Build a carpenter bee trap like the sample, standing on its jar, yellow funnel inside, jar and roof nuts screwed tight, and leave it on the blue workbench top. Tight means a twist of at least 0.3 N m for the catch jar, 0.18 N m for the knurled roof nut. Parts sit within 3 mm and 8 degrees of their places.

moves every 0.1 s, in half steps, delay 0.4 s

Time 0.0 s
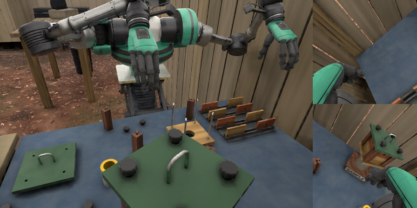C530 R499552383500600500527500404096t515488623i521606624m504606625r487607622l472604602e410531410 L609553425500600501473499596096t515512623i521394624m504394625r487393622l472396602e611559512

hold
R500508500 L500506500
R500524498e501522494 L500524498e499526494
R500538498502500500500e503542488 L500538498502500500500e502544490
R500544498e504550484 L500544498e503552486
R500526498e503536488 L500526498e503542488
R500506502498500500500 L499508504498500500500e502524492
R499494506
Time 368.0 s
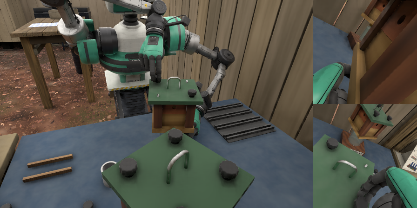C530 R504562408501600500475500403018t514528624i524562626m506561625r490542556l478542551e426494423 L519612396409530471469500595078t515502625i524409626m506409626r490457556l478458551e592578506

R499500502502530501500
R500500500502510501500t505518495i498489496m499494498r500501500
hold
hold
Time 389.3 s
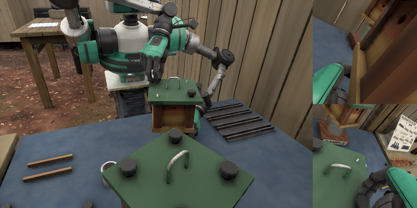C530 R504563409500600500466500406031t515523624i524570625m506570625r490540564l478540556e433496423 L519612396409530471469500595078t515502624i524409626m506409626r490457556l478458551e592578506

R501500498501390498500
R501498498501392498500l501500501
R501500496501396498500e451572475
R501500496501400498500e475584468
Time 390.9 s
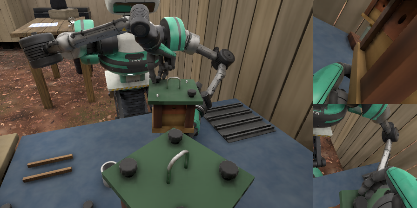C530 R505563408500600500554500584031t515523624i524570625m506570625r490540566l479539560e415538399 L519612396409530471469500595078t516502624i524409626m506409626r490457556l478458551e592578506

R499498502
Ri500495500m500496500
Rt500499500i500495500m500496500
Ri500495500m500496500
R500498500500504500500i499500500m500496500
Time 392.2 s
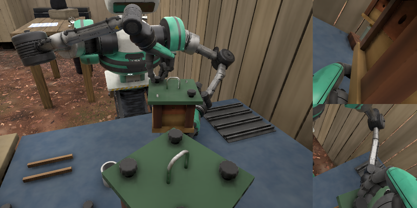C530 R505563408500600500577500564021t514526624i524563625m507561625r490540566l479539560e409537400 L519612396409530470469500595078t516502624i524409626m506409626r490457556l478458551e592578506

R500498500500520500500t507520494i498489497m500490496r500500497l500500498
R500498500500520500500t508523492i498488496m500489495r500500497l500500498e487486506
R498500499500520500500t508526491i498486495m499487494r500500497l500500498
R498498499498522499500t508527490l500501498
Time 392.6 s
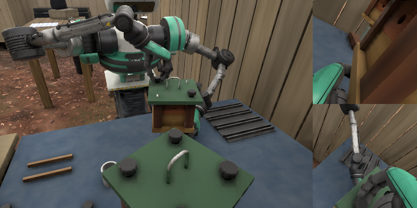C530 R504563408500600501594500534017t512528624i524561625m505560625r490540562l479540557e402534402 L519612396409530471469500595078t515502624i524409626m506409626r490457556l478458551e592578506

R499498502498534499500r499501498l500501498
R499498502500548500500t509527490l500501498
R499500502500554500500e486462516
R499498502500556500500i496485494r500501499l500501499
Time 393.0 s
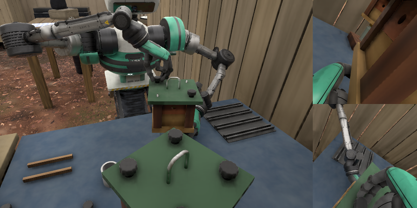C530 R504563408500600501598500520017t512529624i525561625m506560625r491540559l479540554e399531404 L519612396409530471469500595078t515502624i524409626m506409626r490457556l478458551e592578506

R499498502500556500500
R499500502500556500500
R499498502500558500500t511527490r500502499
R499498502500556500500
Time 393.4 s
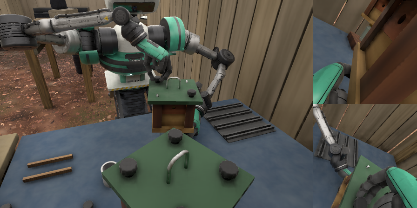C530 R504563408500600500599500486016t512529624i525561625m506560625r490541557l478541552e396526406 L519612396409530471469500595078t515502624i524409626m506409626r490457556l478458551e592578506

R499498502499542502500e520468509
R499498502499528502500t513527490
R497500501500522500500
R497498501500520500500
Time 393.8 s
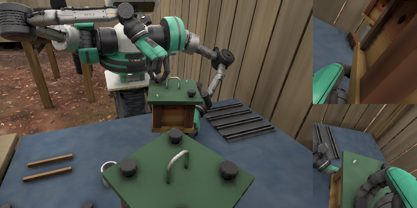C530 R504563408501600500585499447016t511529624i524561625m506560625r490542556l478542551e397519408 L519612396409530471469500595078t515502624i524409626m506409626r490457556l478458551e592578506

R499498502499520502500
R499498502499520502500t515527490i496484494
R499498502500520500500
R497500501500520500500
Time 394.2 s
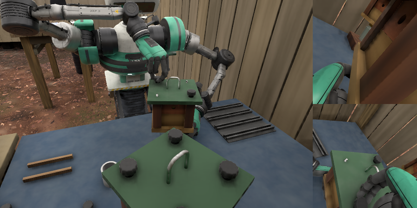C530 R504563408501600500572499431016t511529624i524561625m506560625r490543556l478542551e400515410 L519612396409530471470500595078t515502624i524409626m506409626r490457556l478458551e592578506

R499500502500520500500
R499498502500520500500e516482508
R499498502500520500500t516528490
R499500502501520503500
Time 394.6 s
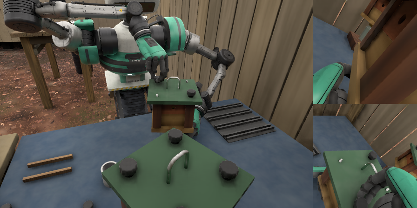C530 R504563408501600500562499422016t511529624i524561625m506560625r490543556l478542551e403512410 L519612396409530471470500595078t515502624i524409626m506409626r490457556l478458551e592578506

R500498500500496500500 L500500500500500500500
Rt517527489 Lt505463498i498518499
hold
hold
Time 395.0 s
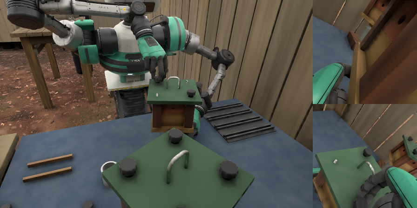C530 R504563408501600499551499414016t511529624i524561625m506560625r490543556l478542551e406509411 L519612396409530471470500595078t515502624i524409626m506409626r490457556l478458551e592578506

hold
R499500502500488500500t512520494i498487496m500492497
R499500502500476500500t504506499i499496499m500498499
R498500499500474500500t500499500i500501500m500501500
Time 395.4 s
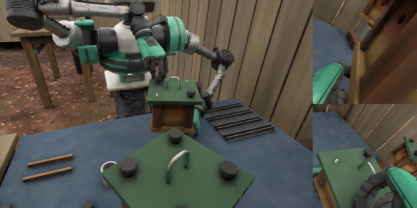C530 R504563408501600499555499416016t512529624i524562625m506559625r490543556l478542551e405510411 L519612396409530472471500596078t515502624i524409626m506409626r490457556l478458551e592579506

R500500500500480500500t499499500m500501500
R499500502500488500500t500498500i500501500m500502500
Rt500498500i499502500m500503500
Rt501495500i499506500m500508500r500499502l500499501
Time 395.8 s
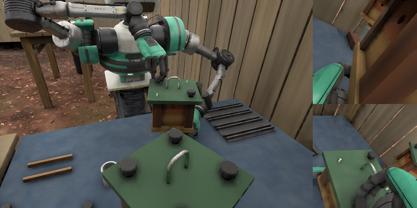C530 R504563408501600499564499423018t513528624i524562626m506560625r490543556l478542551e403512410 L519612396409530472471500596078t515502624i524409625m506409626r490457556l478458551e592579506

Rt501492500i500511499m500514500r500498504l501498503
Rt502494500i500508499r500499503l501497504
Rm500506500r500499506l501499505
R500494500i500501500
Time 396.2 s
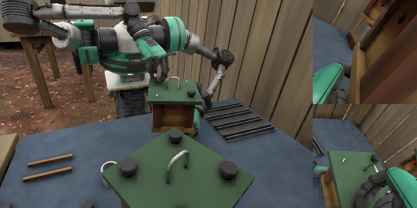C530 R504563408501600500570499428024t512525624i523565626m506563625r490543556l478542551e401514410 L519612396409530472470500595078t516502624i524409625m506409626r490457556l478458551e592579506

R500472500t501498500i500502500m501501500l500500502e499486508
R499448497r500500502l500500502e498480512
R491430484500498500500r500500502e489484513 L499498502
R480426466l500500502
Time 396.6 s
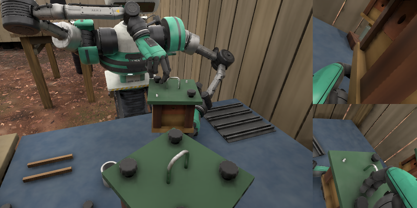C530 R504563408501600500570499428041t514519624i523574625m506576625r490541562l479539556e401514410 L519612396409530471470500595078t516502624i524409625m506409626r490457556l478458551e592579506

R467438440500496500500
R456456422500494500500
R450476411500492500500
R448488409500492500500r500499501
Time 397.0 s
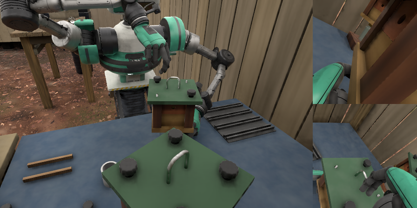C530 R503551406501600500570499429044t515517624i523576625m507577625r490541565l479539559e400511412 L519612396409530471470500595078t516502624i524409625m506409626r490457556l478458551e592579506

R449494407500492500500e468526502
R449498407497492501500
R446502408497492501500 Lt503464499m499518498
R448508409500492500500
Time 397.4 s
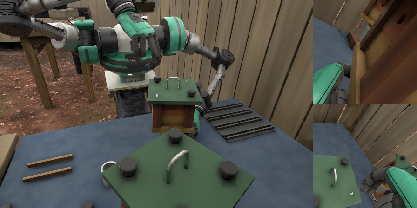C530 R493543389501600500574499432044t515517624i523576625m507577625r490541565l478539560e393515412 L519612396409530471470500595078t516502624i524409625m506409626r490457556l478458551e592579506

R451522412500494500500
R454540417500494500500
R459560427497494501500e486528497
R465576440497496501500
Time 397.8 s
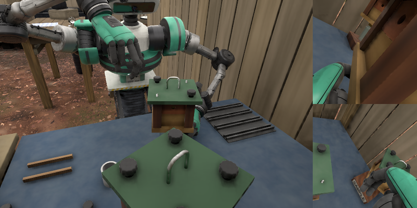C530 R482543369501600500578499437044t515517624i523576625m507577625r490540566l478539560e387521412 L519612396409530471470500595078t515502624i524409625m506409626r490457556l478458551e592579506

R470584450498496499500
R475592456
R478594459500498500500
R477594461500498500500e495534496
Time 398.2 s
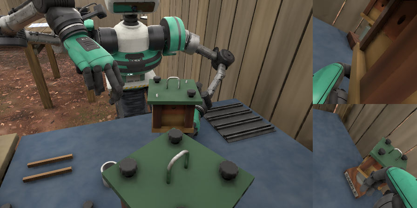C530 R473553353500600500581500441044t515517624i523576625m507577625r490540566l478539560e385528411 L519612396409530471470500595078t515502624i523409625m505409626r490457556l478458551e592578506

R475594460498496499500e500530494
R476594458e502532494
R478594459500498500500e510534491
R477594461499496502500e514536490
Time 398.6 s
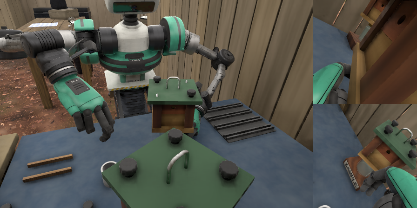C530 R467573343500600500582500443044t515517624i523576625m507577625r490540566l478539560e383536410 L519612396409530471470500595078t515502624i523409625m505409626r490457556l478458551e592579506

R479588463e516536489
R482580466498498499500e516534491
R488570479e513530494
R492552491e504520499
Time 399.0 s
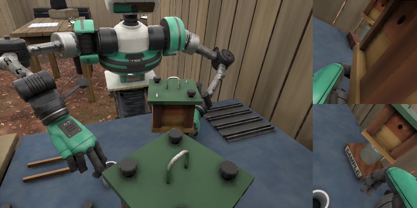C530 R462594334500600501583500445044t515517624i523576625m507577625r490540566l478539560e384543408 L519612396409530471470500595078t515502624i523409625m505409626r490457556l478458551e592578506

R499526497
hold
hold
hold
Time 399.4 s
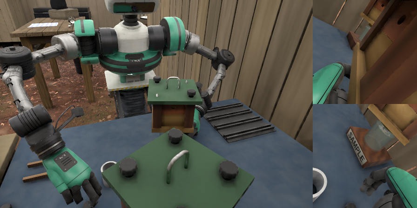C530 R459610328500600500584500446044t515517624i523576625m507577625r490540566l478539560e387550406 L519612396409530471470500595078t515502624i523409625m505409626r490457556l478458551e592578506

Lt502463498
hold
hold
R499498502
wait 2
R500498500
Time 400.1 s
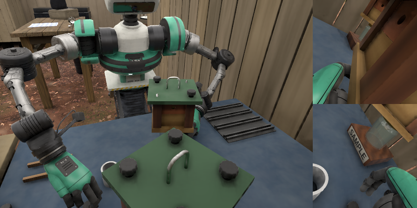C530 R459612328500600500584500446044t515517624i523576625m507577625r490540566l478539560e388551406 L519612396409530471470500595078t515502624i523409625m505409626r490457556l478458551e592578506

R500502500
R499516502
R497534501
R498540499
R500536500
R499520502
R499506502
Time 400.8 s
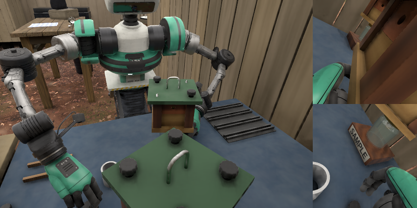C530 R459615328500600500584500446044t515517624i523576625m507577625r490540566l478539560e388552406 L519612396409530471470500595078t515502624i523409625m505409626r490457556l478458551e592578506

R500500500
hold
Rt500503500i500498500m500497500
Rt500505500i500496500m500495500
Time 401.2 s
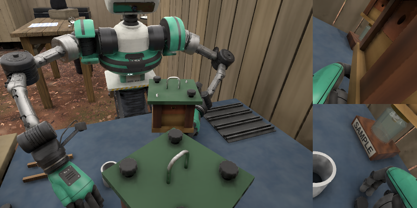C530 R459621328500600500584500446044t515517624i523576625m507577625r490540566l478539560e388555406 L519612396409530471470500595078t515502624i523409625m505409626r490457556l478458551e592578506

hold
Rt500504500i500496500m500495500
Rt500503500i500496500m500495500
Rt500503500m500495500
Rt500503500i500497500m500495500
Rt500504500i500496500m500495500
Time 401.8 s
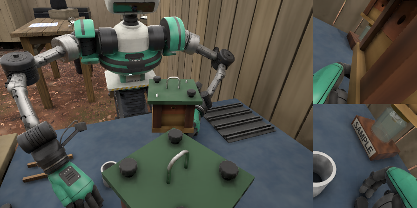C530 R459621328500600500584500446036t515521624i523573625m507572625r490540566l478539560e388555406 L519612396409530471470500595078t515502624i523409625m505409626r490457556l478458551e592578506

Rt500504500m500495500
Rt500504500i500496500m500495500
Rt500499500i500496500m499500500
hold
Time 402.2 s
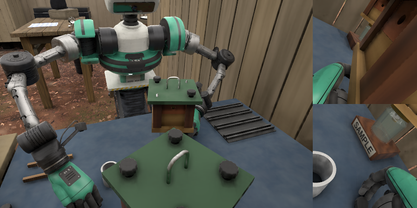C530 R459621328500600500584500446028t515525624i523569625m507566625r490540566l478539560e388555406 L519612396409530471470500595078t515502624i523409625m505409626r490457556l478458551e592578506

Ri500496501
Ri500496500
Rt500504499i500500499m500498499
Rt500508499i500499499m500496499r500500498l501500498
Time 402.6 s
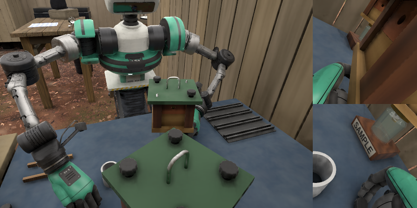C530 R459621328500600500584500446022t515526625i523564625m507563626r490540566l478539560e388555406 L519612396409530471470500595078t515502624i523409625m505409626r490457556l478458551e592578506

R499494502t500507499i500500499m500497499r500500497l501500497
R501474503500498500500i499498499r500500497
R504448506500494500500t500506499i499497499m500497499r500500497l500500497
R512426515500486500500t501507498i499496499m500496498r500500497
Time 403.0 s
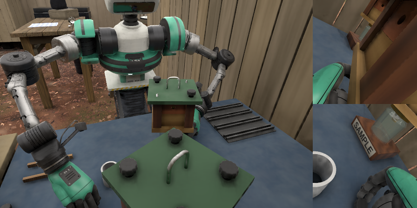C530 R459621328500600500584500446022t515525624i524561625m506563625r490540566l478539560e388555406 L519612396409530471470500595078t515502624i523409625m505409626r490457556l478458551e592578506

R519412525500476500500r500500497l500500498e499468497
R526404530500472500500t501509498i500495499m500495498r500500497l501501498e503464497
R525402532500470500500t500510498r500500497l501501498e508468494
R527402532500470500500t500511498l500501498e513470494
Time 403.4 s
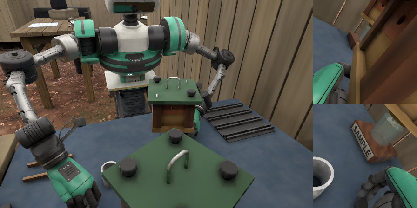C530 R459616329500600500585500448020t515527624i523563625m506563625r490540563l479539557e388553406 L519612396409530471470500595078t515502624i523409625m505409626r490457556l478458551e592578506

R525400532502470501500m500494498r500501498l500501498e516470495
R525400532502470501500t501511497i499495498e524470491
R527402532502468501500l500501499e527464494
R530404535500468500500r499501499
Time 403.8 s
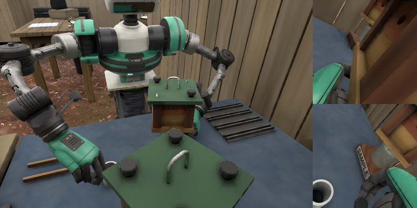C530 R464596335500600499594500465019t515528624i524562625m506562625r491540559l479540554e387547406 L519612396409530471470500595078t515502624i523409625m505409626r490457556l478458551e592578506

R533410541500468500500
R537426546502462501500 Lt501464498i500518500
R540444549502456501500i499495499r500502499
R544462553500448500500
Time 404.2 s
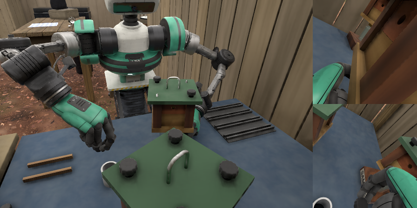C530 R469575341500600500599500487019t515528624i524562625m506562625r491540557l479541552e392540405 L519612396409530471470500595078t515502624i523409625m505409626r490457556l478458551e592578506

R544474553500444500500
R545488553502442501500e557492494
R547494556502442501500e561492493
R546498558500442500500e561498493
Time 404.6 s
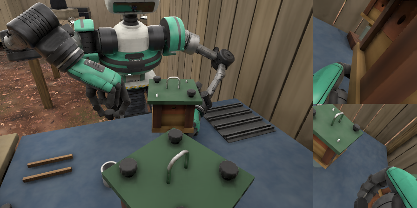C530 R477559351500600500599500515019t515528624i524562625m506562625r490542556l478542551e400534403 L519612396409530471470500595078t515502624i524409625m505409626r490457556l478458551e592578506

R545500555500442500500e561496499
R540500549500442500500
R539498549500444500500
R545502555500450500500
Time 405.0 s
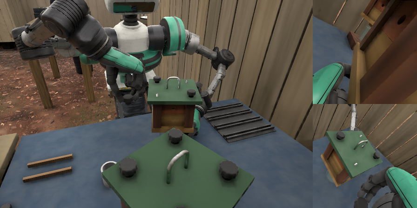C530 R487555362500600500584500555019t515528624i524562625m506562625r490543556l478542551e412533401 L519612396409530471470500595078t515502624i524409625m505409626r490457556l478458551e592578506

R548502558500456500500
R536512544501468503500
R521520526501482503500
R507516511500492500500
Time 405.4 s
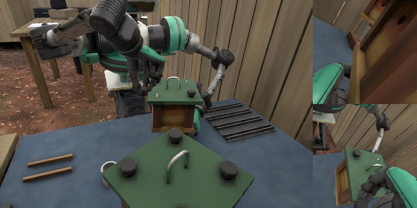C530 R496555373501600500553500585019t515528624i524562625m506562625r490543556l478542551e425532401 L519612396409530471470500595078t515502624i524409625m505409626r490457556l478458551e592578506

R501504503
hold
hold
hold
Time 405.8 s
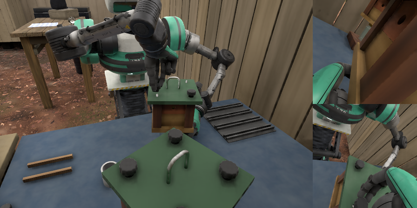C530 R504558382500600500531500595019t515528624i524562625m506562625r490543556l478542551e435533402 L519612396409530471470500595078t515502624i524409625m506409626r490457556l478458551e592578506

R500502500
R499506502
R501508503
R499508502
R500508500
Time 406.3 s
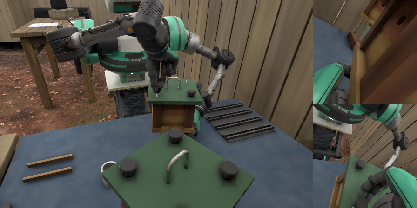C530 R504559383500600500530500595019t515528624i524562625m506562625r490543556l478542551e435533402 L519612396409530471470500595078t515502624i524409625m506409626r490457556l478458551e592578506

R500510500
Lt502464498i498519499m500518497
hold
hold
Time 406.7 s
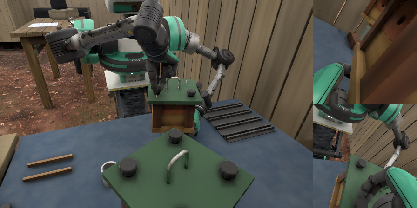C530 R504560383500600500530500595019t515528624i524562625m506562625r490543556l478542551e434534401 L519612396409530471470500595078t515502624i524409625m506409626r490457556l478458551e592578506

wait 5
R500500500500528500500t502513496m500493497
R500500500500558500500t502516495i499493498m500491496
R500500500500586500500t502517495e408504490
R500500500500608500500
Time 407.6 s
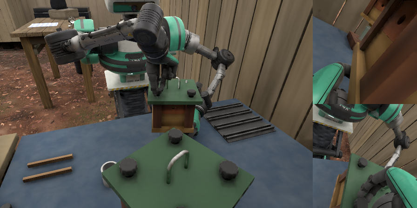C530 R504561383500600500530500595019t515528624i524562625m506562625r490543556l478542551e434535401 L519612396409530471470500595078t515502624i523409625m506409626r490457556l478458551e592578506

R500500500501618498500e388490507
R500500500501618498500
R502500501501614498500e423462523
R502498501499610497500
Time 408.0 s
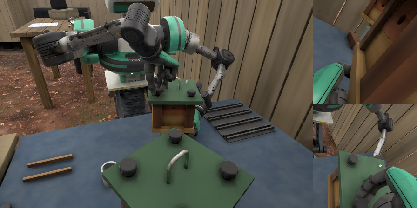C530 R505561383499600500563501578018t516528624i524561625m506562625r490543556l478542551e422536400 L519612396409530471470500595078t515502624i523409625m506409626r490457556l478458551e592578506

R502500501499610497500
R502500501500610500500e499440521
R500500500500610500500
R500500500499616502500e553432518
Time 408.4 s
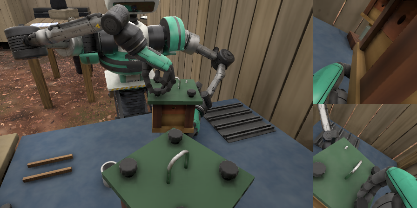C530 R505562383499600500600501503018t516528624i524561625m507561625r490543556l478542551e403531403 L519612396409530471470500595078t515502624i523409625m506409626r490457556l478458551e592578506

R500500500499620502500
R500500500499620502500e597446518
R501500498499620502500
R498500499499620504500e612476519
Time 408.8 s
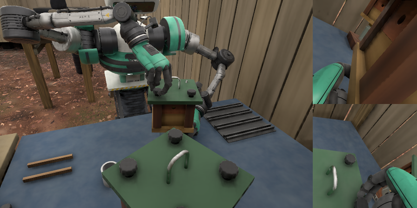C530 R505562383500600501571500430018t515528624i524561625m507562625r490543556l478542551e401520407 L519612396409530471470500595078t515502624i523409625m506409626r490457556l478458551e592578506

R498500499499620504500
R498500499501620503500e611492529
R497500501501608503500e595490536
R499498502499586502500
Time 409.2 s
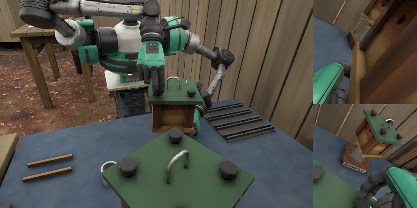C530 R504562382501600501492501400018t515528624i524561625m507562625r490543556l478542551e420509410 L519612396409530471470500595078t515502624i523409625m506409626r490457556l478458551e592578506

R500498500499554502500
R498500499501522503500
Rt504517495
R500498500500500500500
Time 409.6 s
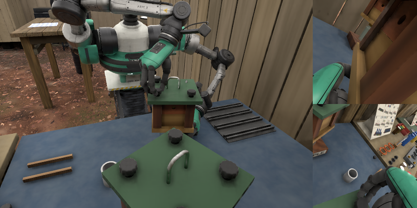C530 R504562382501600500420501440018t515528624i524561625m507562625r490543556l478542551e441507415 L519612396409530471470500595078t515502624i523409625m506409626r490457556l478458551e592578506

hold
Rt501508498i499497499m500496498
Rt499500500i500500499m500501500
R500500500500486500500t499499500i500501500
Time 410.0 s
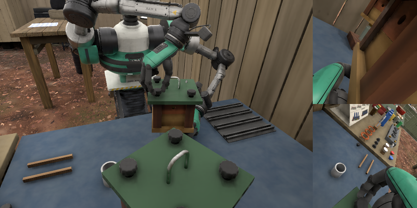C530 R504562382500600500408500461018t516528624i524561625m507562625r490543556l478542551e447509416 L519612396409530471470500595078t515502624i523409625m506409626r490457556l478458551e592578506

R498500499500462500500t500499500i500502500m500502500e477482501
R498500499500434500500t500498500i500502500m500502500
R499498502500410500500t500497500i500503500m500503500
R499498502500396500500t499496500i500503500m500503500e411480489
